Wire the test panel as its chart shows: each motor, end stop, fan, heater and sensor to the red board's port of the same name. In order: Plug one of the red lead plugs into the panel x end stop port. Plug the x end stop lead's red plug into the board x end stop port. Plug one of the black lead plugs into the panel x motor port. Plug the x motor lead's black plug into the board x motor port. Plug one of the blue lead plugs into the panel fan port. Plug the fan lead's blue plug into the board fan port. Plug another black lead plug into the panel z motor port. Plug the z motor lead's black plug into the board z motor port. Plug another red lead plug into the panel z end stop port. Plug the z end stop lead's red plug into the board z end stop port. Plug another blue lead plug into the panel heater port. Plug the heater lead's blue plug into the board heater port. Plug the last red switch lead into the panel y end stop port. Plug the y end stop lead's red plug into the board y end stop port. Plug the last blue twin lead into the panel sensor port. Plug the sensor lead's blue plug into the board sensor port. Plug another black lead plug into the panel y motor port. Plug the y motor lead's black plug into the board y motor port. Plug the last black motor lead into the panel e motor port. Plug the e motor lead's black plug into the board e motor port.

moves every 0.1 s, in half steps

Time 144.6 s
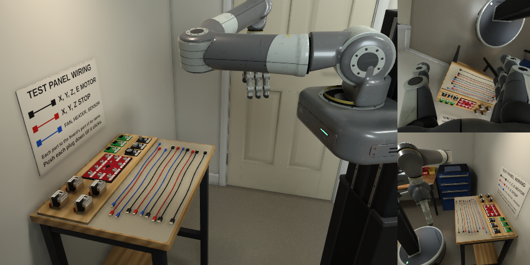C527 R548599544500600500513500401152t500408676i530590678m500590678r470590678e498547461

hold
Ri500503499r500503499
Ri500513494r500513494
Ri500520490r500520490
Ri500528483r500528483
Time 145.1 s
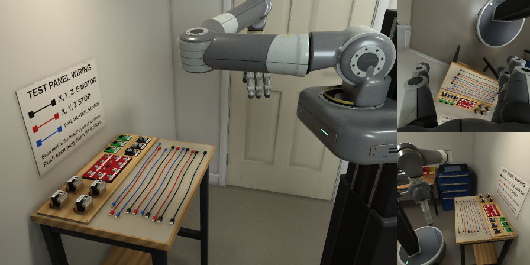C527 R548599544500600500513500401152t500408676i530606671m500590678r470606671e498547461

Ri500522485r500522485
Ri500512491r500512491
Ri500506495r500506495
Ri500503497r500503497
Rt500501500m500499500
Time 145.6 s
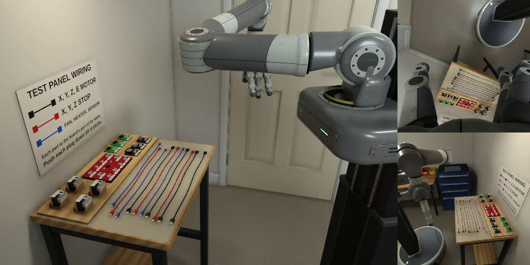C527 R548599544500600500513500401152t500407676i530623659m500590678r470623659e498547461

R493500483t500509500m500491500
R482500457t500512500m500488500
R482500457t500511499m500489499
R491498478t500509499m500490499
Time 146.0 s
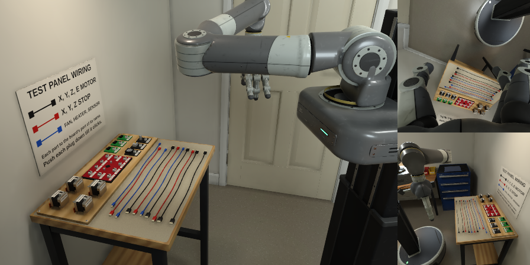C527 R545599537500600501513501401136t500418676i530621660m500578678r470621660e496548454

Rt500507500m500489500
Rt500507500m500488500
Rt500507500m500488500
Rt500507500m500488500
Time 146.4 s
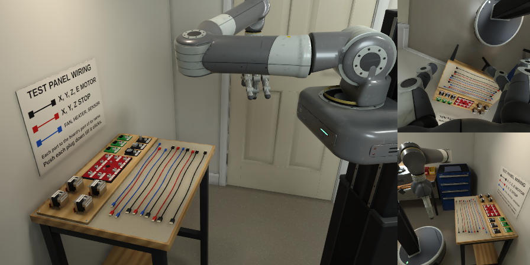C527 R545599537500600500513500401114t500427676i530621660m500564678r470621660e496548453

Rt500508500m500488500
Rt500508500m500488500
Rt500509500m500489500
Rt500509499m500495500
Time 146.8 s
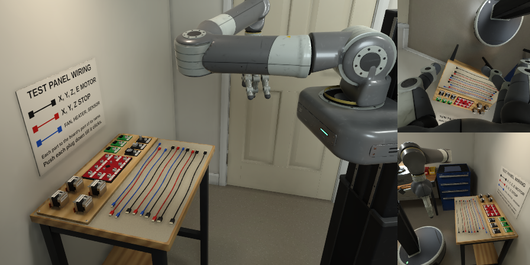C527 R545599537500600500513500401091t500435676i530621660m500550678r470621660e496548454

Rt500510499m500496500
Rt500510500
Rt500510500
Rt500500501m500496500
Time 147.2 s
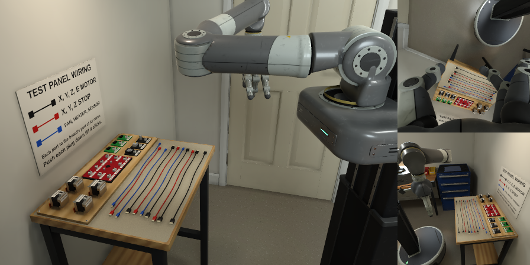C527 R545599537500600500513500401077t500446676i530621660m500547678r470621660e496547453

Rt500508500i500501499m500484498r500501499
Rt500502500i500503497m500497500r500503497 B500500497
Rt500512499i500501499m500487498r500501499 B499500490
Rt500502500i500505496m500509501r500505496 B497500479
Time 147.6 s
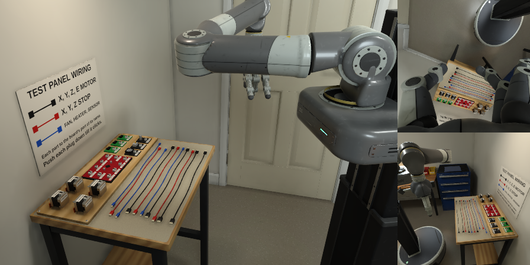C527 R546599537500600500512500401065t500450676i530620661m500538677r470620661e496548455

B496500468
R504500502 B495500459
B494500450
B493500442
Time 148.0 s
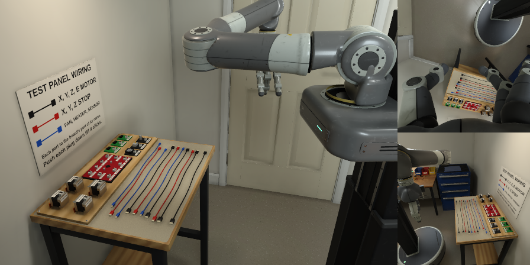C527 R562599544500600500500500400070t500452676i530625657m500546678r470625657e501548468

R502500501 B493500436
B492501430
B491501425
B491501423
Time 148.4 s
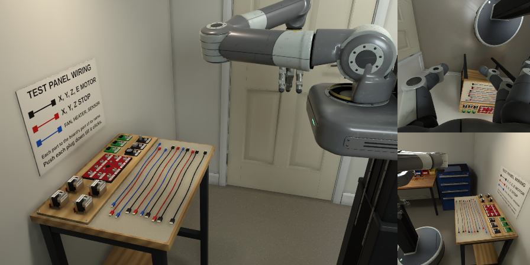C527 R585599551500600500481500402070t500452676i530625657m500546678r470625657e514548490

B491501422
B490501421
B490501423
B491501425
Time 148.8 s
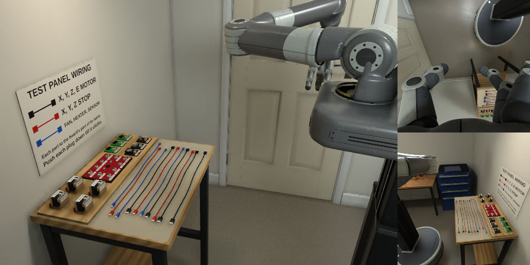C527 R622599552500600500456500410070t500452676i530625657m500546678r470625657e534547510

B492501430
B492501435
B493500442
B494500449
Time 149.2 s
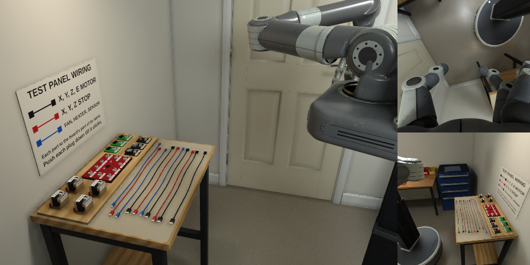C527 R648599546500600500439500421070t500452676i530625657m500546678r470625657e554547523

B495500457
B496500466
R498500499 B498500477
B499500488
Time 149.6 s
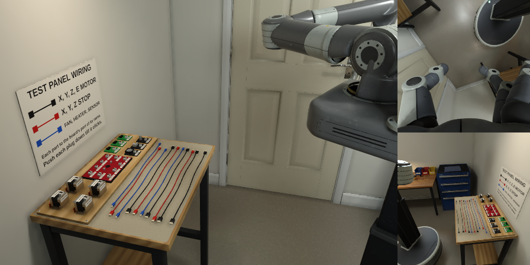C527 R661599541500600500431500428070t500452676i530625657m500546678r470625657e565547528

R496500503 B502500498
R497500501 B511500507
B524501516
B536501524
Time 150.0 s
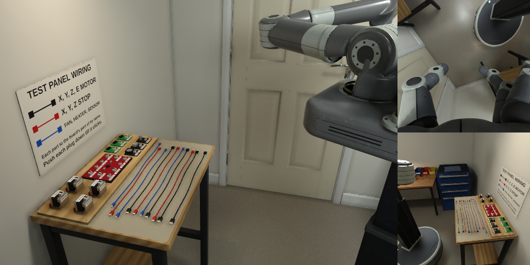C527 R656599545500600500432500427070t500452676i530625657m500546678r470625657e559547530

B547501529
R497500501 B555502534
B560502539
B561502540
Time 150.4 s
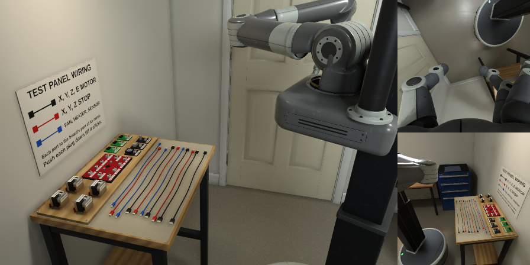C527 R626599564500600500440500420070t500452676i530625657m500546678r470625657e532548539

B560502539
B556502537
B549502531
B539501525
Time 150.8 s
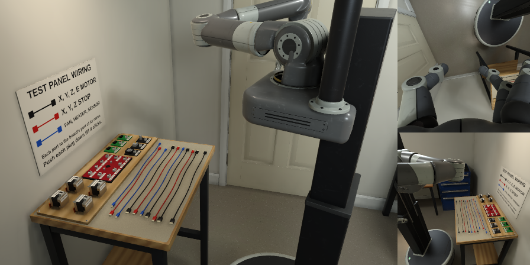C527 R592599580500600500450500414070t500452676i530625657m500546678r470625657e502548544

B527501516
B514501509
hold
hold
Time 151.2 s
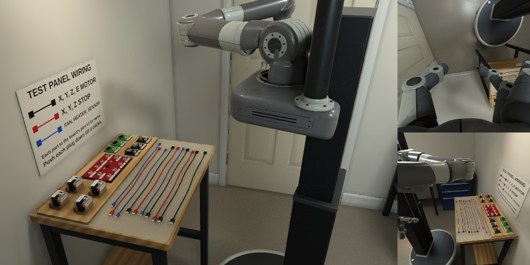C527 R582599585501600500452500412070t500452676i530625657m500546678r470625657e493548546

hold
hold
hold
hold
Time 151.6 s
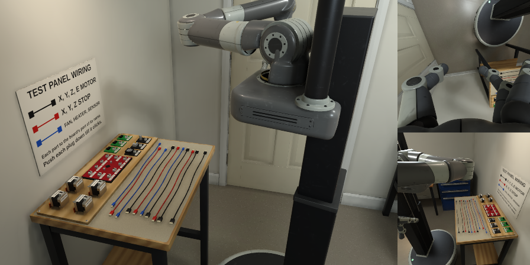C527 R582599584500600500452500412070t500452676i530625657m500546678r470625657e493548546

B500500500
R500504500
R500516500e500516500
R500532500e500532500
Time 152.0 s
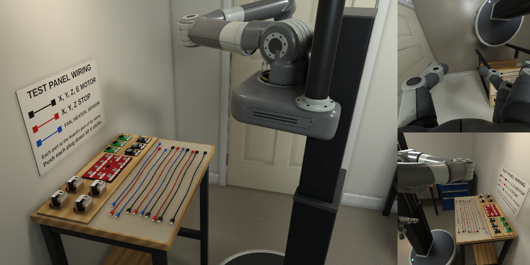C527 R582601584500600500452500412070t500452676i530625657m500546678r470625657e493549546

R500544500e500544500
R500552500e500550500
R500550500e500548500
R500544500e500544500
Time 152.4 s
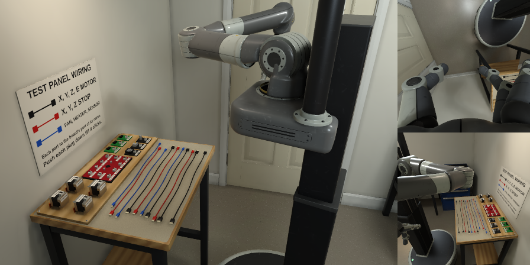C527 R582612584500600500452500412070t500452676i530625657m500546678r470625657e493560546

R500540500e500542500
R498540499e500542500
R500542500e500542500
R500540500e500540500
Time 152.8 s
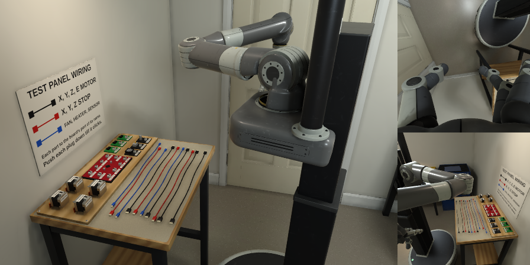C527 R582621584500600500452500412070t500452676i530625657m500546678r470625657e493569546

R501532498e499532502
R501518498
hold
Re500502500
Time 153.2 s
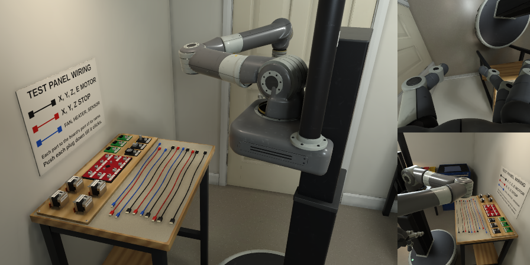C527 R582625584500600500452500412070t500452676i530625657m500546678r470625657e493573546

hold
Re498502499
hold
hold
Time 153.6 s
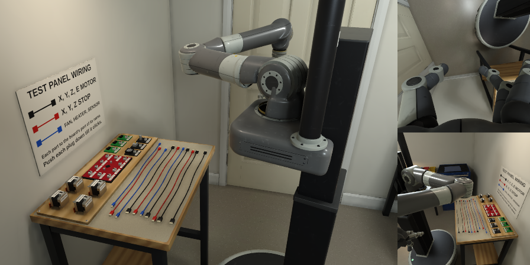C527 R582625584500600500452500412070t500452676i530625657m500546678r470625657e493574546

R498502495498498499500
R498504486493494496500
R497504476487488495500
R495504466483484494500e483480485
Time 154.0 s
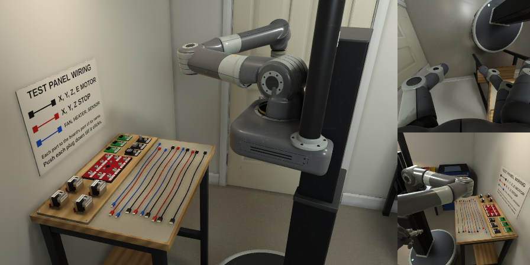C527 R582626580503600493458495409070t500452676i530625657m500546678r470625657e492573544

R496504455480480492500
R496502446473474491500
R497498440468468488500e472468467
R498494438463462488500e466456460
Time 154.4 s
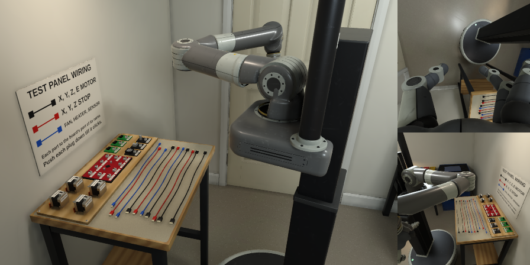C527 R581626568514596475477478405070t500452676i530625657m500546678r470625657e486568539

R502486436462456487500e467460456
R507480438457450487500e467466454
R511472445454444485500e467462447
R514464455449436485500e466456440
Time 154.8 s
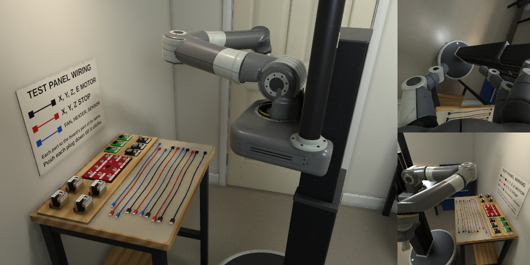C527 R584621554537582456511449415071t500452676i530625657m500546678r470625657e479559529

R516456468446430486500e469456437
R515452488445426485500e471458433
R511450510445420485500e476456429
R504450531442416486500e478454425
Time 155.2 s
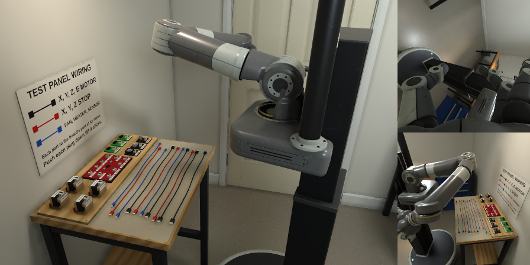C527 R587610553570558458543419460071t500452676i530625657m500546678r470625657e473549514

R491454552442412486500e483454424
R475462575442408486500e487456421
R454472589443406484500e491456421
R430484597445406485500e497456422
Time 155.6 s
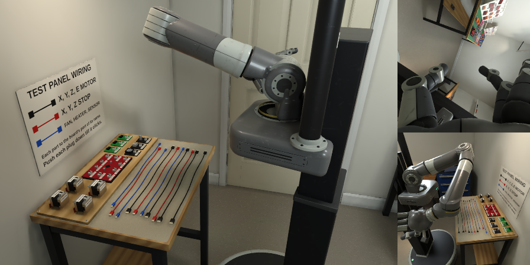C527 R581602571592539495539412529071t500452676i530625657m500546678r470625657e471538498

R407496598446406486500e501458424
R385508592448408487500e504460426
R366518582451410486500e510460429
R352528565454412485500e514462433
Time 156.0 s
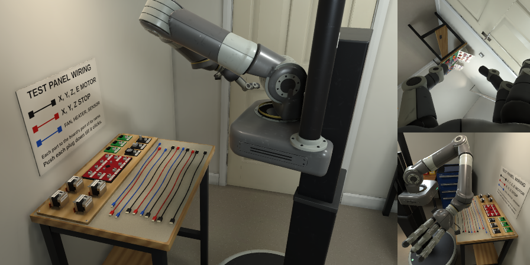C527 R555604591583537541494432573071t500452676i530625657m500546678r470625657e472528483

R344534546458416485500e515464436
R342536527462420487500e517466441
R346538511463426488500e518470448
R356538496468432488500e518472455
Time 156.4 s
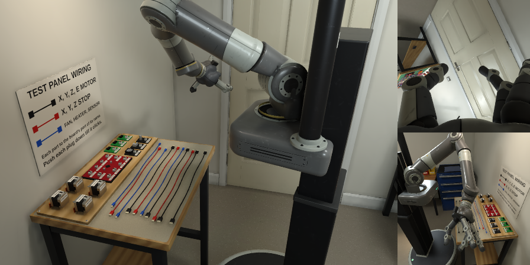C527 R521612597555546570444458572071t500452676i530625657m500546678r470625657e475521471

R370536482474440489500e519476463
R387532475478448491500
R405528474481456493500
R428522474485466494500
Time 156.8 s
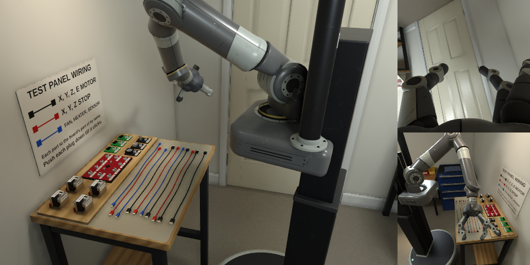C527 R497619592531555577419473552071t500452676i530625657m500546678r470625657e479517464

R448516478488474496500
R469508486494484499500
R487502495
R496500500
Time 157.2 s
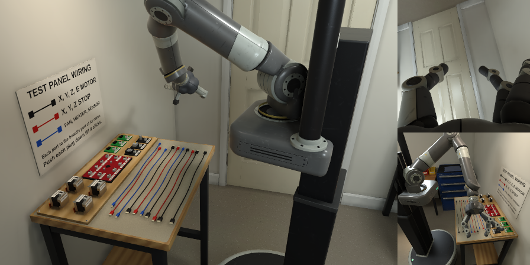C527 R491621589525558578414476545071t500452676i530625657m500546678r470625657e480516461

hold
hold
hold
R498500499498498499500
R488504498496494498500
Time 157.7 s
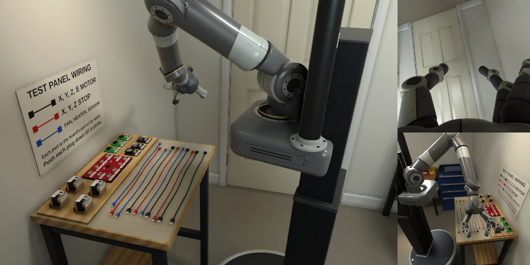C527 R490621589524558578413477544071t500452676i530625657m500546678r470625657e480515461

R472506493496486495500e504492500
R454510485493476492500e507492495
R435514478490466488500e507492490
R418518467488458485500e509492487
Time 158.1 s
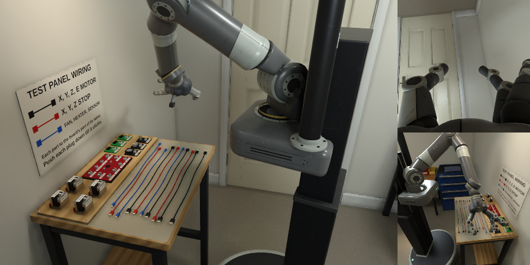C527 R478624586512562578404486526071t500452676i530625657m500546678r470625657e481514461

R405522453484450483500e511490483
R394524439483440480500e513488480
R388526424482434477500e515488480
R386530403482428475500
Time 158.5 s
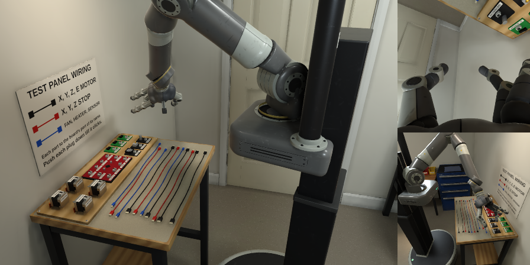C527 R454630571489571569402503480071t500452676i530625657m500546678r470625657e484511457

R389532384481422472500
R398532366482416468500e523480482
R411528355482414468500e524482476
R424526342483410467500e524482476
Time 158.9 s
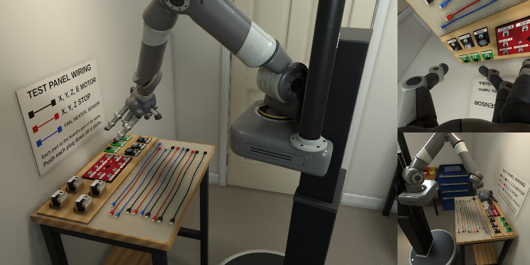C527 R434636545472583549430517431071t500452676i530625657m500546678r470625657e489508451

R444522334486408466500e525480482
R466518334489408465500e528478485
R489514342491410466500e527478487
R506508352493412465500e526480489
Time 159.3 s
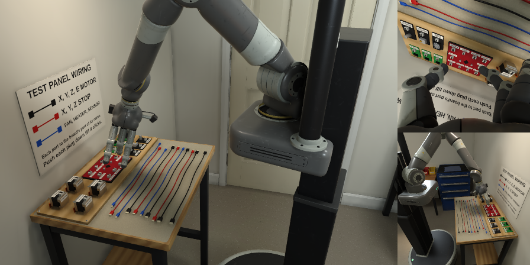C527 R426641504473594518505520402071t500452676i530625657m500546678r470625657e494504446

R520504364495414466500e526482489
R531498383497418467500e523484490
R540494401499422468500e521486490
R541490420501428471500e520486492
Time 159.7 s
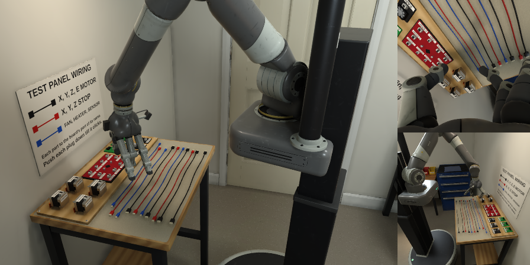C527 R433640479490599506565511425071t500452676i530625657m500546678r470625657e500500443

R541488438503436472500e520488492
R537486449504444475500e517490493
R533484463504452479500e514492494
R528486472505458482500e512494495
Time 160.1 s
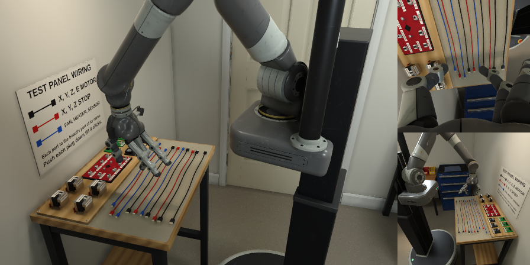C527 R441637469504600508591500458071t500452676i530625657m500546678r470625657e504498441

R523488482505468487500
R514490489503478490500
R510494494502486492500
hold
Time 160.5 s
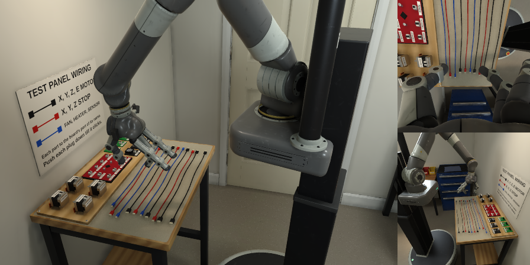C527 R445635467509599511596494472071t500452676i530625657m500546678r470625657e506497441

hold
hold
R501500503
R510502516e501500498
R517504536e501500498
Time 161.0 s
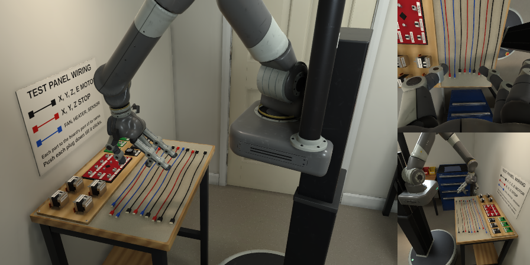C527 R445636468509599511596494472071t500452676i530625657m500546678r470625657e506497440

R526504558e500494513
R533506576
R538508587496500500500
R540508588
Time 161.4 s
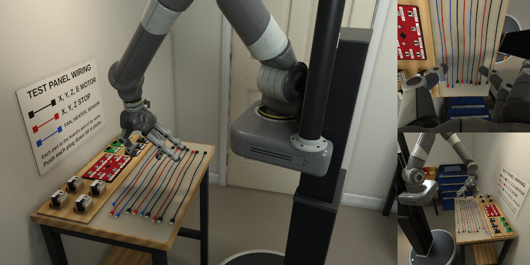C527 R452637483509599510596494472071t500452676i530625657m500546678r470625657e505495446

R540506588496500500500
R540508588496500500500
R539508590496500500500
R542508589496500500500
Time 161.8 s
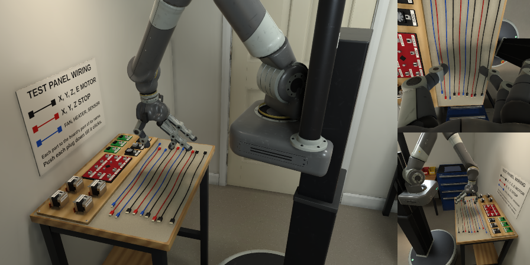C527 R461639503509599506596493473071t500452676i530625657m500546678r470625657e503493459

R540506588496500500500
R540508588496500500500
R538514587496500498500
R539520585496500498500
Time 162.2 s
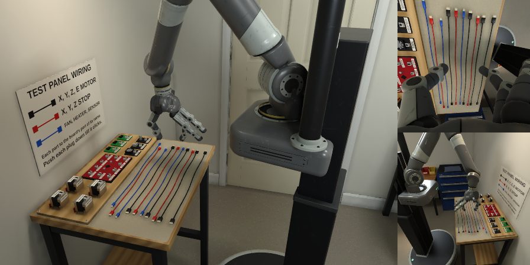C527 R470641522509600502596491473071t500452676i530625657m500546678r470625657e500494472

R537532582496500500500
R536544579496502500500
R531552575496500500500
R530554567496500500500
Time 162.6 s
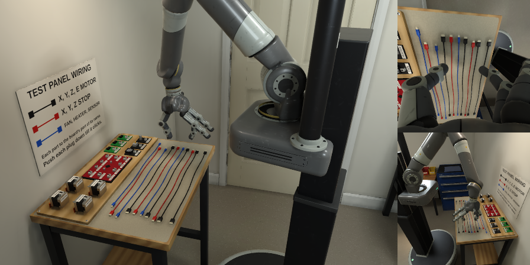C527 R478650540510599498596490474071t500452676i530625657m500546678r470625657e493501488

R526546554
R519536541
R511524526
R508514515
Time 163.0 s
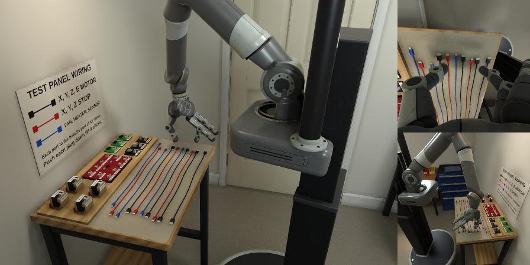C527 R483659549510599497596489474071t500452676i530625657m500546678r470625657e490507499

R503504508
hold
R500500500
hold
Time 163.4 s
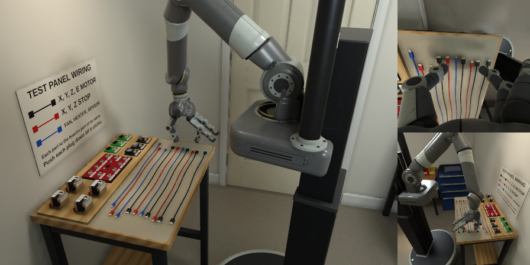C527 R483660550510599497596490474071t500452676i530625657m500546678r470625657e490508500

R500500500503500499500t500504494m500496494
R492500498515498497500t500508488m500489482
R483500494529496492500t500511483m500489483
R479500489535496489500t500510487m500490489
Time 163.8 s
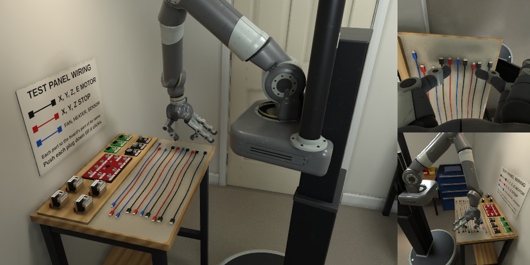C527 R481660550514598511596490474049t500462664i530625657m500534662r470625657e486509492

R478500491538496488500t500508492m500490497
R478500495537496490500m500489499
R480500494537496490500t500503499m500488500
R480500494539496489500t500503501m500488500
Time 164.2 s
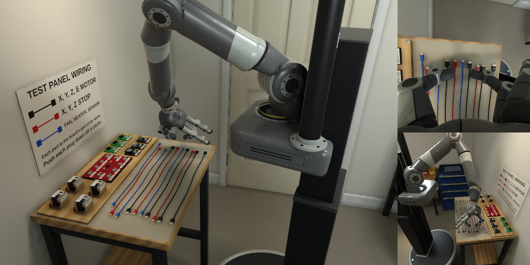C527 R477659549521591537596489474029t500469657i530625657m500521660r470625657e477519465

R479500493537496490500t500505501m500495500
R479500493529496492500t500511501m500495500
R483500498521498495500t500512500e497574415
R490500502513498497500t500501499i500499500m500496498r500499500
